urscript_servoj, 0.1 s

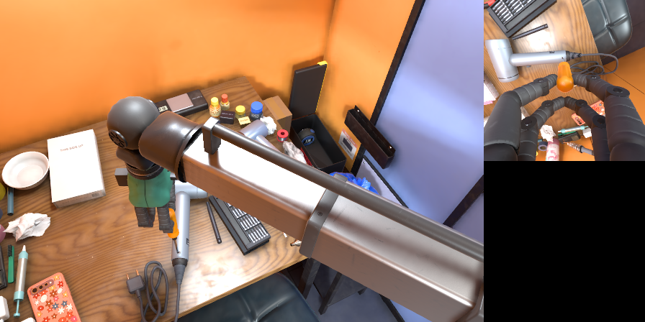R joints -34 155 155 1 -91 -121, 701 437 558, -2 1 -100, -91 42 2, 15, tips 18 -14 145, 18 17 145, -18 5 145, -18 -5 145. Torso joints 872. Camera 294 474 1236, 54 -27 -80, -43 -90 1
servoj([-0.5857, 0.155, 0.155, 0.0185, -1.5870, -2.1192])
rq_move(225)
set_thumb([0.018, -0.014, 0.145])
set_index([0.018, 0.017, 0.145])
set_middle([-0.018, 0.005, 0.145])
set_ring([-0.018, -0.005, 0.145])
set_torso([0.872])

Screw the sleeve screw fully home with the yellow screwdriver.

servoj([-0.5776, 0.155, 0.155, 0.0189, -1.5794, -1.7225])
rq_move(254)
set_thumb([0.018, 0.010, 0.134])
set_index([0.017, -0.020, 0.125])
set_middle([-0.018, -0.029, 0.122])
set_ring([-0.018, 0.028, 0.122])
